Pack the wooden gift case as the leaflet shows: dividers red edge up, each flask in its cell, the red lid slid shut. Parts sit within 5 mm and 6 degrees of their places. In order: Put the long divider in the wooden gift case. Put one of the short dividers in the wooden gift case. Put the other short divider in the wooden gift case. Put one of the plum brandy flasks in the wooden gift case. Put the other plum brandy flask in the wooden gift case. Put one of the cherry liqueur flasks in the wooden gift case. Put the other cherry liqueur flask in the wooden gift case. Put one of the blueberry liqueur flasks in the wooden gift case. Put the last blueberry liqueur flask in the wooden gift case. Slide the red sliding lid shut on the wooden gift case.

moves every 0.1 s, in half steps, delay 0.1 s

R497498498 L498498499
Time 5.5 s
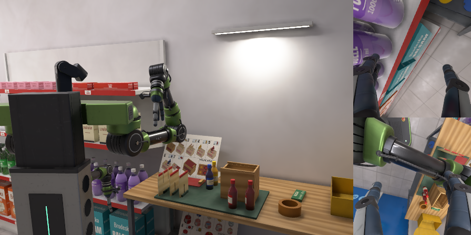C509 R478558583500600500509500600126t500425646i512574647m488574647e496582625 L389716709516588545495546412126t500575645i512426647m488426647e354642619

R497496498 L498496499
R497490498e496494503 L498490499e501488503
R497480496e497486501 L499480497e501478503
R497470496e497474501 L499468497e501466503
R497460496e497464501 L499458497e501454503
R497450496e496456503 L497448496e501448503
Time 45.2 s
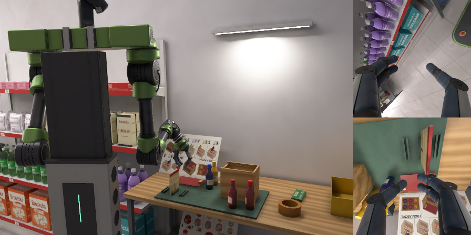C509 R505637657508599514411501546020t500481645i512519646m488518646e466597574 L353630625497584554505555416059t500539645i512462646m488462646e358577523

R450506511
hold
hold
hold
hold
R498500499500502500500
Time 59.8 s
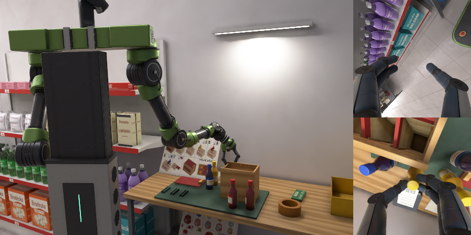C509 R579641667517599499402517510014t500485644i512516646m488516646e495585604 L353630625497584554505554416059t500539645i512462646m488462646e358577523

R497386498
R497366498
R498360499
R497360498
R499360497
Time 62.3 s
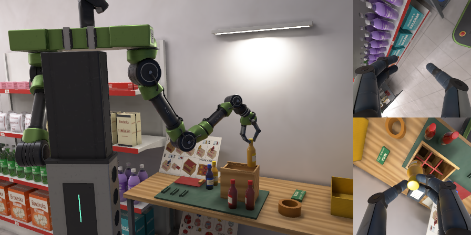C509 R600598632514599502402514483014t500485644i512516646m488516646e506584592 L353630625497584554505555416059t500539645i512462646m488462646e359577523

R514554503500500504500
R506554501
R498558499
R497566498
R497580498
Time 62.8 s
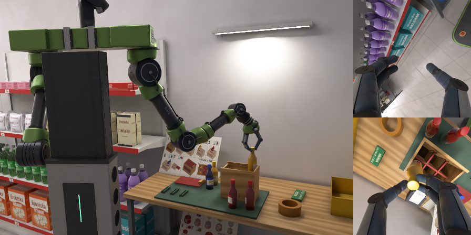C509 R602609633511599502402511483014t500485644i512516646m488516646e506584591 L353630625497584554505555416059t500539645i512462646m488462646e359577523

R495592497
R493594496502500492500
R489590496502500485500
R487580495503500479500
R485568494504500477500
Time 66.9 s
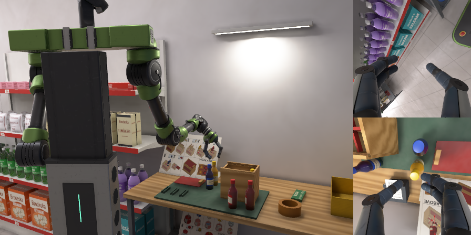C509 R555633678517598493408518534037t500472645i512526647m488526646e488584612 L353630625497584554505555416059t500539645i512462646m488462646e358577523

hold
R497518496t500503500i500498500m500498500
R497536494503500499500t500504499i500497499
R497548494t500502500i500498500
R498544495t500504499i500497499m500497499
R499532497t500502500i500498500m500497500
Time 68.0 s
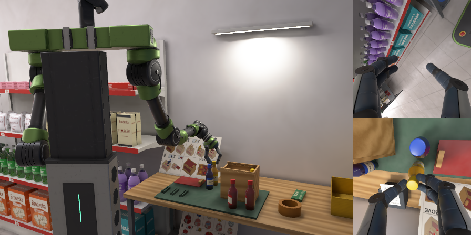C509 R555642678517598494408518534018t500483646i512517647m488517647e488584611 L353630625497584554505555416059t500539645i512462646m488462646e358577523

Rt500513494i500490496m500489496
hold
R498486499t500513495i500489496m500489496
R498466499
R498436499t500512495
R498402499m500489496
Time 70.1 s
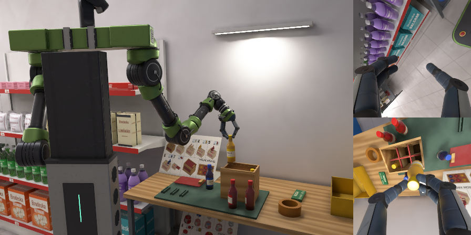C509 R576595647514599490420517557014t500485644i512516646m488516646e501581607 L353630625497584554505555416059t500539645i512462646m488462646e358577523

R574496388498528499500
R565496401499524497500
R551494421499520497500
R532494447
R516494472500508500500
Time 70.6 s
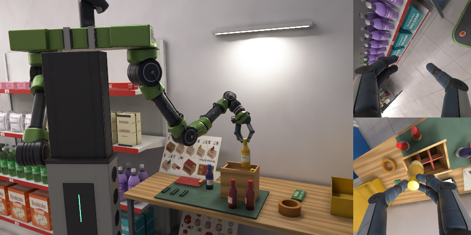C509 R592595626512599488432517571014t500485644i512516646m488516646e509580600 L353630625497584554505555416059t500539645i512462646m488462646e359577523

hold
hold
R497496496498500499500
hold
hold
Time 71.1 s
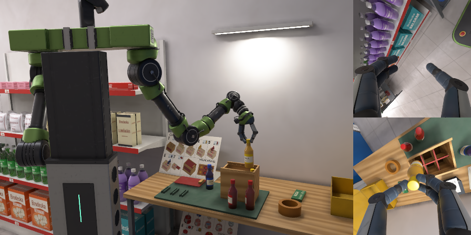C509 R594595623512599487434517573014t500485644i512516646m488516646e510580600 L353630625497584554505555416059t500539645i512462646m488462646e359577523

R499512493503500502500
R500528488509502505500
R501544482508508507500
R502552480507514504500
R503552483503516502500
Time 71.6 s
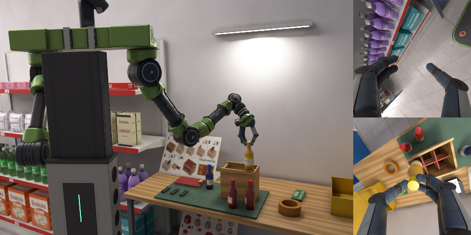C509 R594598622510599489434515574014t500485644i512516646m488516646e510580598 L353630625497584554505555416059t500539645i512462646m488462646e359577523

R501552489502518501500t500511496m500488496
R498556495502520501500
R497564498500522500500
R497578498501528498500
R497590501499532497500
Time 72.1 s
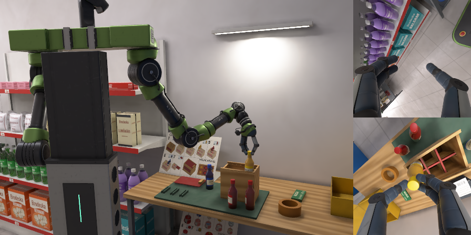C509 R595612619507599490445512583014t500485644i512516646m488516646e510581596 L353630625497584554505555416059t500539645i512462646m488462646e359577523

R496594503495534497500
R494590506490532494500
R493580508485526494500
R493570508483520493500
R494554506485512494500
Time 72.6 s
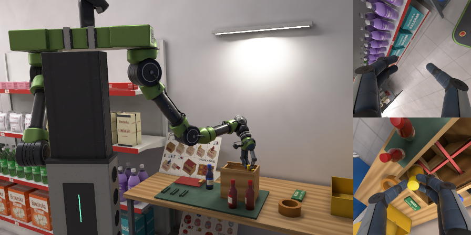C509 R594632620506598484466517592014t500485644i512516646m488516646e512579599 L353630625497584554505555416059t500539645i512462646m488462646e359577523

R495540502
R496522500
R497508498498502499500
hold
hold
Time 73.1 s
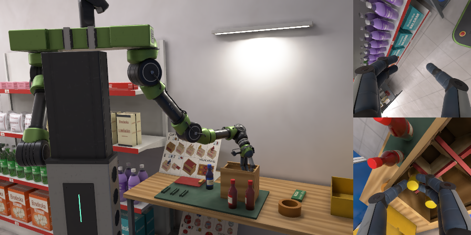C509 R594640621508597477471524593014t500484645i512516646m488516646e514576602 L353630625497584554505555416059t500539645i512462646m488462646e359577523

hold
R498500499t500509497i500492498m500492497
R498498499t500503499i500497499m500497499
Rt500499500i500501500m500501500
R499494497t500498500i500502500m500502500
R499480497t500497500i500504500m500504500
R497460496
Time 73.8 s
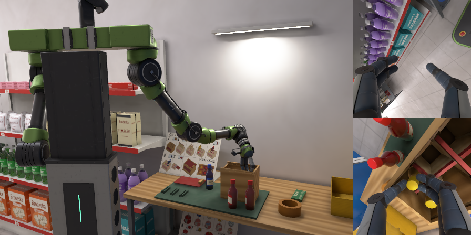C509 R594640621508597477472524593018t500482645i512517646m488517646e514576603 L353630625497584554505555416059t500539645i512462646m488462646e358577523

R497430494
R496410486503496502500t500497500i500503500m500503500
R492416461511490504500t500493500i500506500m500506500
R488440431518482508500t500493500m500506500
R485472409524476511500i500505500
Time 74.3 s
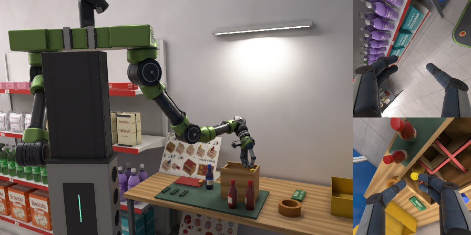C509 R594627619508597479470522593027t500478645i512522646m488522646e512579600 L353630625497584554505555416059t500539645i512462646m488462646e359577523

R483496403525474512500t500497500
R485520412525474512500
R487534421525476512500
R491538442519480511500
R493534459514484508500
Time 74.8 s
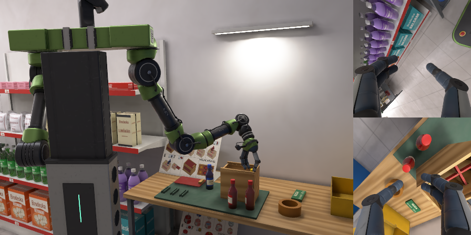C509 R591627601501600498453503588037t500472645i512526646m488526646e504587586 L353630625497584554505555416059t500539645i512462646m488462646e358577523

R496522479
R496510491
hold
hold
hold
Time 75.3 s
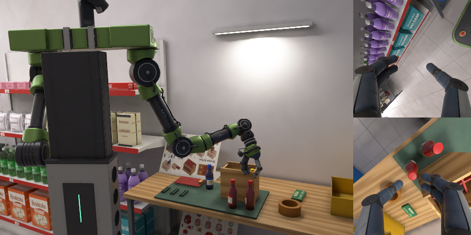C509 R590631597497600504446495584037t500472645i512527646m488526646e502588582 L353630625497584554505555416059t500539645i512462646m488462646e359577523

hold
R498520499502500501500t500501500
R498540499t500506499i500496500m500496500
R497554498t500501500i500500501m500500501
R496552500t500505499i500496500m500496500
R497536501t500502500i500498500m500498500
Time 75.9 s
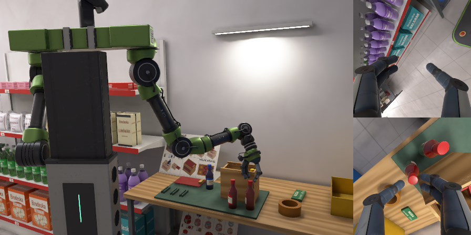C509 R590638596497600504447495584033t500475645i512525646m488525647e501589582 L353630625497584554505555416059t500539645i512462646m488462646e358577523

R497520501501500498500t500510501i500489500m500489500
Rt500510501i500488500m500488500
Rt500507500i500492500m500493500
Rt500505498i500496499m500496499
Rt500510495i500494497m500493497
Rt500514493i500490495m500489495
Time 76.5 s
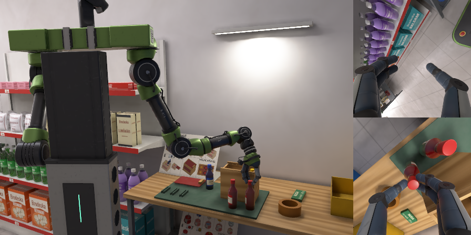C509 R590642597497600505447495584016t500483646i512516647m488516647e500589582 L353630625497584554505555416059t500539645i512462646m488462646e359577523

Rt500513494
R498486499t500513495i500489496m500488496
R498468499
R498438499
R498408499
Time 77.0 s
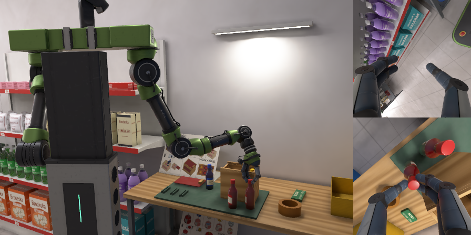C509 R590641597497600505447494584014t500485644i512515646m488515646e500589582 L353630625497584554505555416059t500539645i512462646m488462646e359577523

R498382499
R498370499
R497366501
R498366503
R496370519501496503500
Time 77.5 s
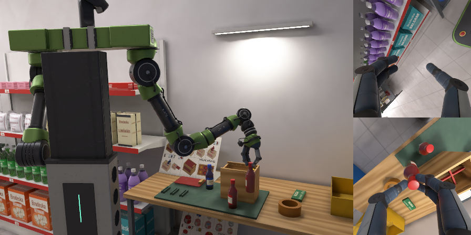C509 R590615597498600505447495584014t500484645i512515646m488515647e504587583 L353630625497584554505555416059t500539645i512462646m488462646e359577523

R496376539500490500500
R493396565500482500500
R492420592500474500500
R490446611499468502500
R490468623499466502500
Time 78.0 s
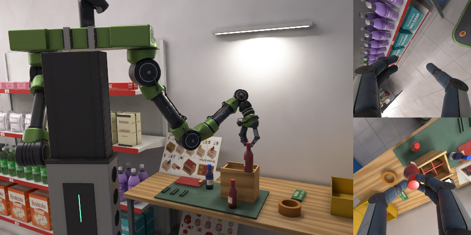C509 R590594608497600505438495578014t500484645i512515646m488515647e512582589 L353630625497584555505555416059t500539645i512462646m488462646e359577523

R490486628502466501500
R491494626502466501500
R492502608503470499500
R492512576501478498500
R494516543501488498500
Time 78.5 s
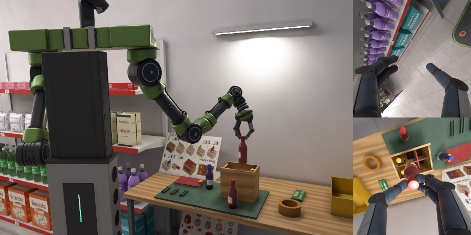C509 R589592632495600503422494563014t500484645i512515646m488515647e514577601 L353630625497584554505555416059t500539645i512462646m488462646e359577523

hold
hold
R497498498
hold
hold
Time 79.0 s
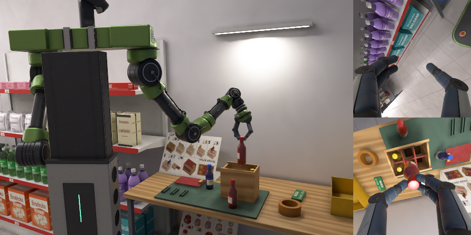C509 R588595637496600503419495558014t500484645i512515646m488515647e513577602 L353630625497584554505555416059t500539645i512462646m488462646e359577523

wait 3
R497494498
hold
hold
R497510501502498501500
R498528503503498502500m500488495
R502546505
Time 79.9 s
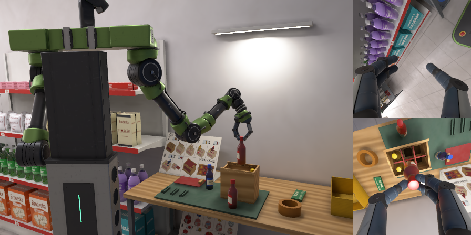C509 R588596638495600504419494558014t500484645i512515646m488515647e513577602 L353630625497584554505555416059t500539645i512462646m488462646e359577523

R502556508
R502556505
R500554504
R497558501
R497566498
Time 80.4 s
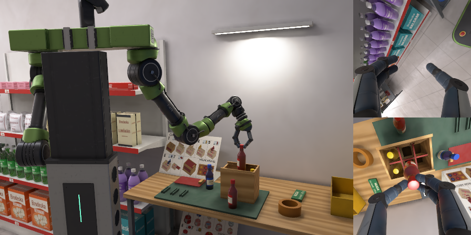C509 R589608639494600505419493558014t500484645i512515646m488515646e510579601 L353630625497584554505555416059t500539645i512462646m488462646e359577523

R497580498
R497590496
R497592496
R497588496
R497580498
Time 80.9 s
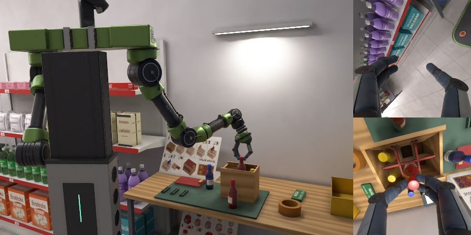C509 R589626639494600505419493558014t500484645i512515646m488515646e507582599 L353630625497584554505555416059t500539645i512462646m488462646e359577523

R497570498
R497554498
R497538498
R497522498
hold
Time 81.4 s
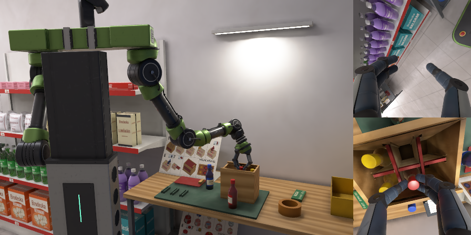C509 R589639639494600505419493558014t500484645i512515646m488515646e506583598 L353630625497584554505555416059t500539645i512462646m488462646e359577523

hold
R499496497
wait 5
R498498499
hold
hold
Rt500509497i500492497m500490496
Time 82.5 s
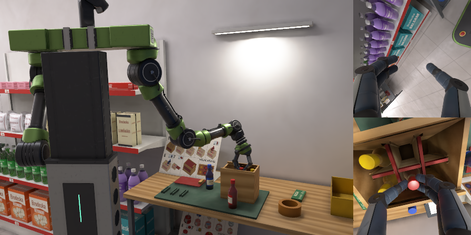C509 R589640639495600505419493558014t500484645i512515646m488515646e506583598 L353630625497584554505555416059t500539645i512462646m488462646e359577523

R498496499t500503499i500497499m500497499
R499496497t500499500i500501500m500501500
R499492497t500498500i500502500m500502500
R499474497t500497500i500503500m500503500
R497450496t500500499i500500499m500500499
R493418487t500496500i500505500m500505500
R483400472500502500500t500492500i500508500m500509500
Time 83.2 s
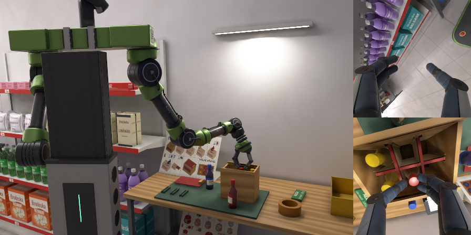C509 R589635639495600505419493558019t500482645i512518646m488517646e506583598 L353630625497584554505555416059t500539645i512462646m488462646e358577523

R466418437500506500500t500491501
R449452407499508502500
R436484381497512501500
R431504374497512501500
R432524377497512501500i500501500
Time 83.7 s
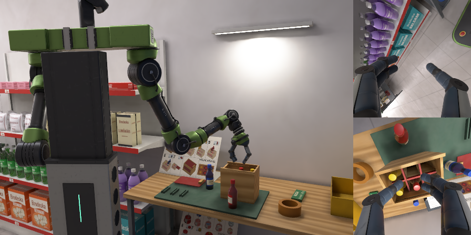C509 R581623623495600505422493562036t500473645i512526646m488526647e499588591 L353630625497584554505555416059t500539645i512462646m488462646e358577523

R437538387497512501500
R450544410497510501500
R464540434498508499500
R478528462
hold
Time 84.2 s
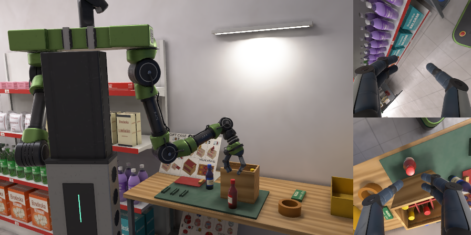C509 R570631604496600504426494567037t500473645i512527646m488527647e484594579 L353630625497584554505555416059t500539645i512462646m488462646e358577523

hold
hold
hold
R497520496t500501500m500499500
R497540494t500506498i500496499m500495499
R497552494497502501500t500501500i500499500m500499500
